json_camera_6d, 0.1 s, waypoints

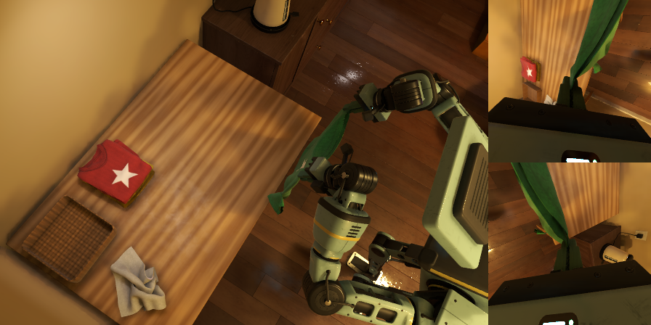R 326 -169 1227, -52 5 85, -66 -66 -36, 3. L 171 39 1127, -49 0 87, 65 66 37, 3. Base. Camera 1412, 10 -37 -92
{"right": {"position": [0.326, -0.169, 1.227], "rotation": [-0.545, 0.746, -0.383, -0.655, -0.663, -0.361], "gripper": 0.003}, "left": {"position": [0.171, 0.039, 1.127], "rotation": [0.574, -0.752, 0.324, 0.655, 0.659, 0.370], "gripper": 0.003}, "base": [0.000, 0.000, 0.000]}

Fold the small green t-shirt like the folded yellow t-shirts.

{"right": {"position": [0.323, -0.154, 1.262], "rotation": [-0.542, 0.749, -0.380, -0.651, -0.661, -0.374], "gripper": 0.000}, "left": {"position": [0.168, 0.052, 1.160], "rotation": [0.573, -0.752, 0.324, 0.650, 0.659, 0.379], "gripper": 0.000}, "base": [0.000, 0.000, 0.000]}
